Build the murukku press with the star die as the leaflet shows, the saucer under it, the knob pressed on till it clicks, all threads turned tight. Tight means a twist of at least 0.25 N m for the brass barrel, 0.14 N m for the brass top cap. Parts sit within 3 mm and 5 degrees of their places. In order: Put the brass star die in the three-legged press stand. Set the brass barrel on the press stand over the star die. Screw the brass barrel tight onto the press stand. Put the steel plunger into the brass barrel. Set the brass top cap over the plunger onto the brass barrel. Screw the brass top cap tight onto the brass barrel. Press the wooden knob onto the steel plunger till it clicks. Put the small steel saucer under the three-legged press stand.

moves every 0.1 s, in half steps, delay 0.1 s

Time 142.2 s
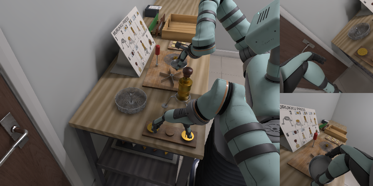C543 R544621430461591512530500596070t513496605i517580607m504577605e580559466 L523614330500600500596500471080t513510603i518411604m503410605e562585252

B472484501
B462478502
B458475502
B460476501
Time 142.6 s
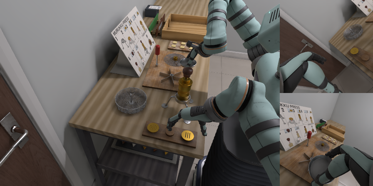C543 R559620434461591512529500596070t513496605i517580607m504577605e593559469 L538614333500600500596500472080t513510603i518411604m503410605e575584254

B468482501
B481490501
hold
hold
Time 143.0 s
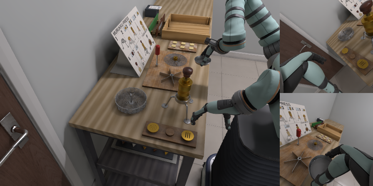C543 R573621437461591511529501596070t513496605i517580607m504577605e607560472 L553613337500600500596500472080t513510603i518411604m503410605e590585258

R495498496
hold
hold
Rt499508501
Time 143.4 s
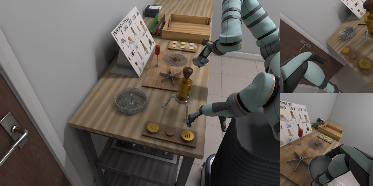C543 R571621436461591512529500596070t513496605i517580607m504577605e607559472 L550614336500600500596500472080t513510603i518411604m503410605e591585258

hold
hold
hold
hold
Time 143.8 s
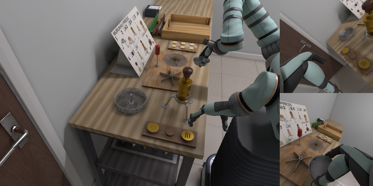C543 R571621437461591511529500596070t513496605i517580607m504577605e607559472 L551614336500600500596500472080t513510603i518411604m503410605e591585258

R507516483
R506540464
R505560449
R506570437
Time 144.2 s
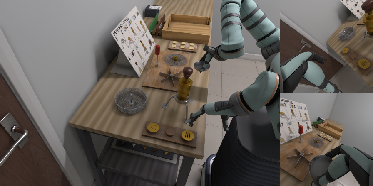C543 R572627431461591512529500596070t512496605i517580607m504577605e602562469 L551614336500600500596500472080t513510603i518411604m503410605e591585258

R507576433
R507576433
R509574434
R509574434e451578433
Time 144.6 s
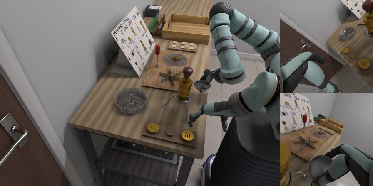C543 R572645416461591512529500596070t512496605i517580607m504577605e587574454 L551614336500600500596500472080t513510603i518411604m503410605e591585258

R507576435e460580432
R503572440
R486556462
R469542486
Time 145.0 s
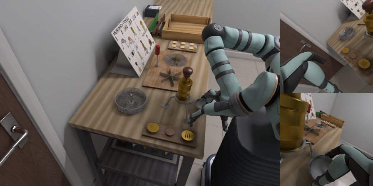C543 R573661402461591512529499596070t512496605i517580607m504577605e578590439 L551614336500600500596500472080t513510603i518411604m503410605e591585258

R461528505
R459518513
R469512512
R484510506
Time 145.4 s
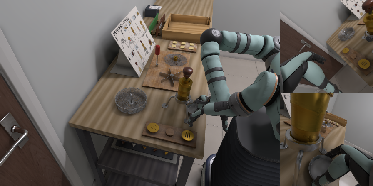C543 R564668403461591512529500596070t512496605i517580607m504577605e577595437 L551614336500600500596500472080t513510603i518411604m503410605e591585258

R495504503
hold
R501496502
hold
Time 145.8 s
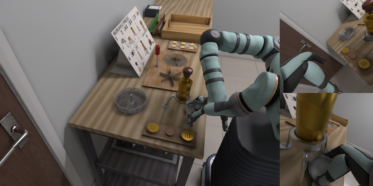C543 R562669403461591512529500596070t512496605i517580607m504577605e577596437 L551614336500600500596500472080t513510603i518411604m503410605e591585258

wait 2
Rt500504501m500497500
Rt500499500i500501500m500499500
Rm500501500
Rt500499500i500502500m500502500
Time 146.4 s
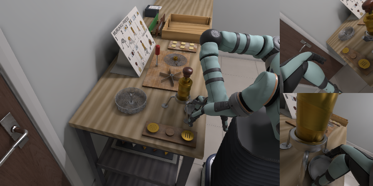C543 R562669403461591512529500596072t512494605i517581607m504577605e577596438 L551614336500600500596500472080t513510603i518411604m503410605e591585258

Rt500499500m500503500
Rt500498500m500503500
Rm500503500
hold
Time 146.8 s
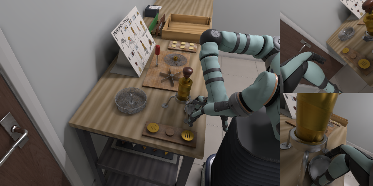C543 R562669403461591512529500596075t512493604i517581607m504580605e577596438 L551614336500600500596500472080t513510603i518411604m503410605e591585258

Ri500504499m500504500
Rt500499500i500506498m500507500
Ri500506498
Rt500499500
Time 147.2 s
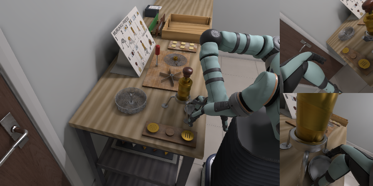C543 R562669403461591512529500596081t512491604i517583606m504586606e577596438 L551614336500600500596500472080t513510603i518411604m503410605e591585258

hold
hold
R508498500i500504499
R516498496
R523498494t500505501i500498500m500495500
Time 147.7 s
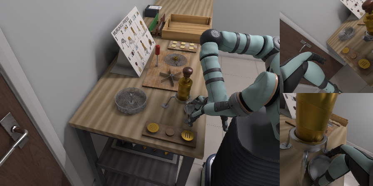C543 R563669403461591512529500596081t512491604i517584606m504588605e577596438 L551614336500600500596500472080t513510603i518411604m503410605e591585258

R529498494t500511501i500490500m500489500
R531496493t500514501i500489500m500489500
R527496493t500511500i500491500m500488500
R522498496t500509500i500490500m500488500
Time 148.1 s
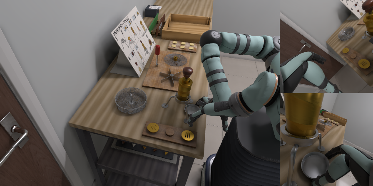C543 R568669402461591512529500596064t513501605i517577606m504579605e577596436 L551614336500600500596500472080t513510603i518411604m503410605e591585258

R518498497t500510500i500490500m500488500
R515498498t500510500i501491500m500495500
R513498498t500502500i501496500m500495500
R509498498t500503500i500497500
